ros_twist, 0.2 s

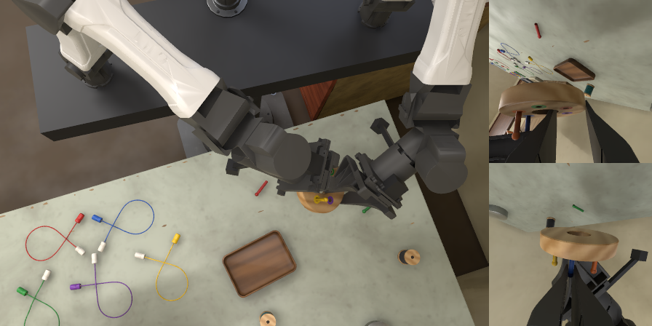R 405 66 970, 39 74 -55, -89 47 0, 6. L 421 101 919, 38 -76 -54, 60 64 -48, 37. Camera 490 -92 1686, -21 5 -98, 23 97 1

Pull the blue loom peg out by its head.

right_twist: {linear: {x: 0.003, y: 0.017, z: 0.025}, angular: {x: 0.08, y: -0.07, z: 0.03}}
right_gripper: {position: 0.002}
left_twist: {linear: {x: -0.007, y: 0.001, z: -0.018}, angular: {x: 0.05, y: 0.04, z: 0.01}}
left_gripper: {position: 0.027}
